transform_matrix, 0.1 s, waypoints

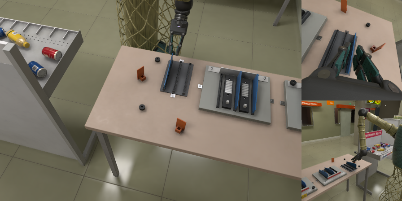R 618 -264 129, 49 -53 -69, -74 -68 1, 20. Base. Camera 1289 -842 990, -47 31 -83, 54 84 1
matrix: 0.473 -0.735 0.485 0.618 -0.508 -0.678 -0.532 -0.264 0.720 0.005 -0.694 0.129; gripper: 0.020
base: 0.000 0.000 0.000

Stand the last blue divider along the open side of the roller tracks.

matrix: 0.474 -0.737 0.481 0.614 -0.513 -0.676 -0.529 -0.265 0.715 0.004 -0.699 0.128
